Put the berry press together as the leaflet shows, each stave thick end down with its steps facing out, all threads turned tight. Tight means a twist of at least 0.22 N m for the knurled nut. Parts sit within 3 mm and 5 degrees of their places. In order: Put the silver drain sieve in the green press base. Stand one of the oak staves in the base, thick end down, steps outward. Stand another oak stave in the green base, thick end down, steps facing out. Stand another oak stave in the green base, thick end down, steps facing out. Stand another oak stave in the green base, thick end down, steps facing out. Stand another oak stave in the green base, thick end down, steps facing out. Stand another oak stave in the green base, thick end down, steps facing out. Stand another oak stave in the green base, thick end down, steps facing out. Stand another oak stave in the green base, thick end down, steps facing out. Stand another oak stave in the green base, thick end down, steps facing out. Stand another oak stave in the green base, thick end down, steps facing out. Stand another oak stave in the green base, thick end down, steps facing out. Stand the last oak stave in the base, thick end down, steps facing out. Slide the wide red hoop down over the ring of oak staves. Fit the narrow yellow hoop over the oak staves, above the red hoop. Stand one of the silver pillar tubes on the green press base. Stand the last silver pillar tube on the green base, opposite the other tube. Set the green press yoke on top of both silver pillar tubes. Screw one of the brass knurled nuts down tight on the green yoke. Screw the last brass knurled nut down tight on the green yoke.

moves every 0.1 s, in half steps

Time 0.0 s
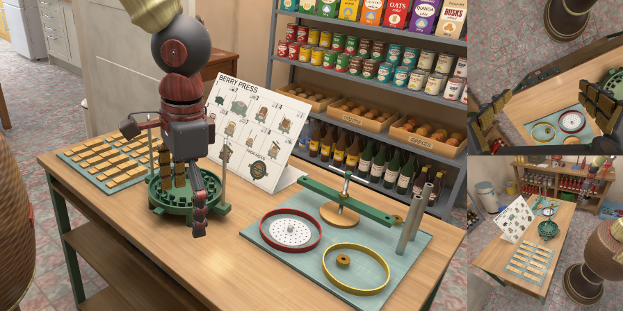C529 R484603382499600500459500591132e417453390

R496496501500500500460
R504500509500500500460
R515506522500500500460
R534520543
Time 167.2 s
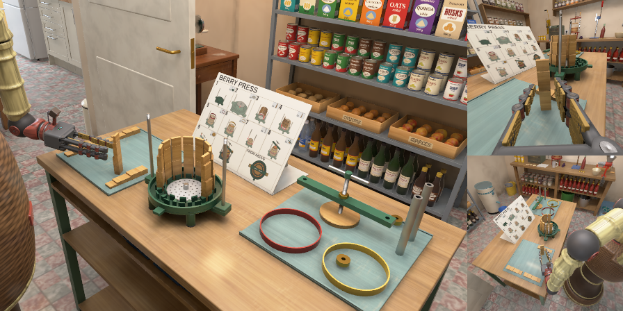C529 R404648517597520484483503402041e342533502

R463466499527528519500
R477458496537540528500
R490454497541544533500
R498454494543546533483
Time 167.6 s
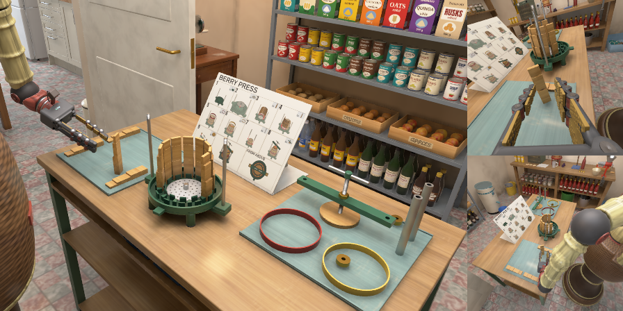C529 R399640517583546467454522414041e345513500

R504454494543548533500
R509456494544548534500
R513458495544548534500
R517460495544548534500
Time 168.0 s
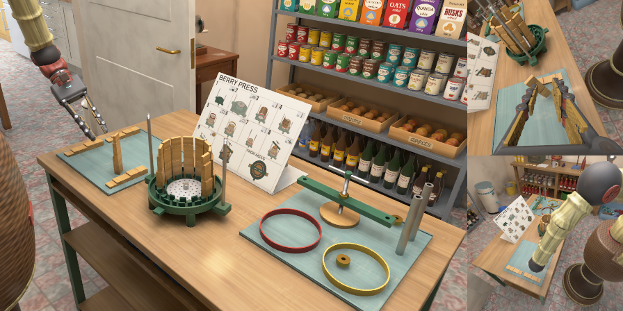C529 R401631517555575463422530445027e360490491

R522464496544548534500
R528466495544546534500
R532472494543546533500
R536478494543546533500
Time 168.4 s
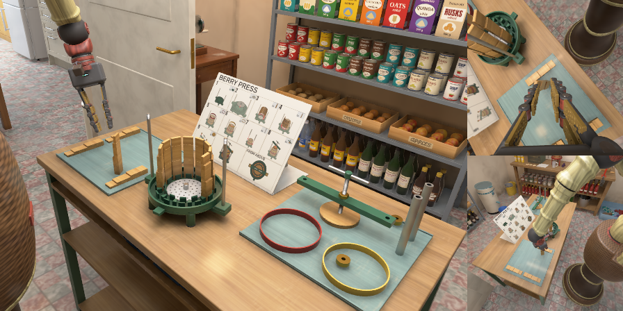C529 R407626516522595478403519484024e376472478

R541490495543544533500
R542500497540540530500
R533508496527528519500
R520510496515516511500
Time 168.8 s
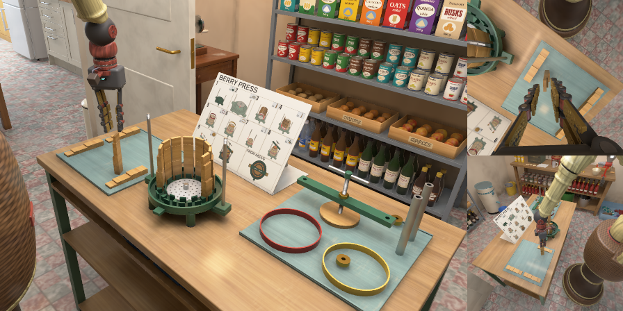C529 R415627516501600499401502512024e390467467

R506506498
hold
R499496496
hold
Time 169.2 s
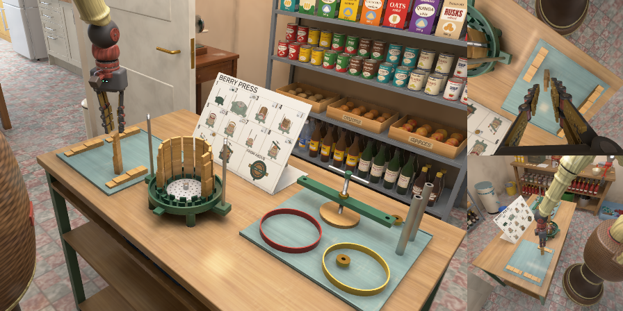C529 R415628516500600500401500513024e392467467

hold
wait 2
R499496496
hold
hold
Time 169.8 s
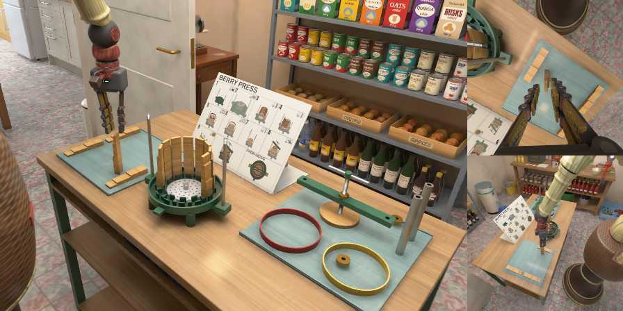C529 R415627516500600500401500513024e392467467

hold
R499506498500502500500
R497516499
R496526501
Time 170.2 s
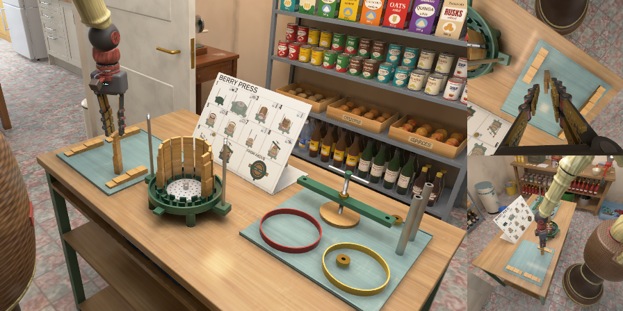C529 R415630516500600500401500514024e392469468

R496528501
R497524499
R499514498502500499476
R499506496
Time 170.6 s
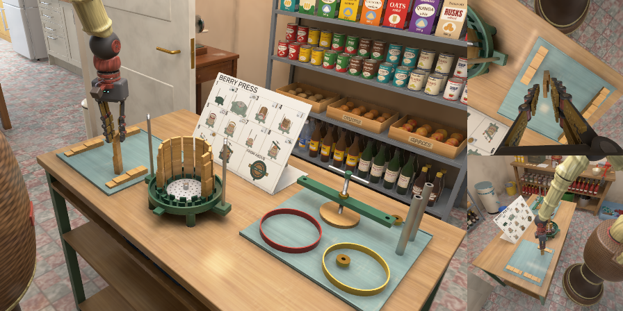C529 R415636517500600500401500514024e394473471

hold
hold
hold
hold
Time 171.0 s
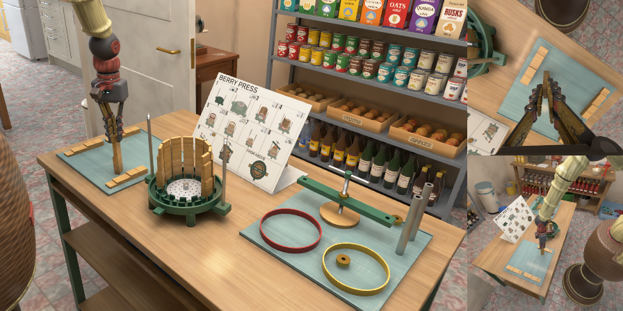C529 R415636516500600500401500514008e394473471

hold
hold
R501494497
R500484496
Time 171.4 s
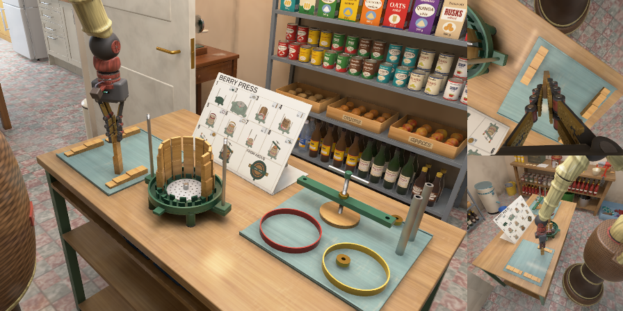C529 R415635516500600500401500514007e394473471

R501470491
R511456472500496500500
R523444448500492500500
R534440418503480501500
